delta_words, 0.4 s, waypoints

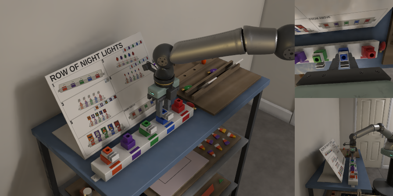R 52 762 926, 0 100 0, 69 0 72, 28. Base. Camera 1703, 0 61 80, 100 0 0

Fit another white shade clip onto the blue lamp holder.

R down 5 tipaway 0 close 6 B500500500
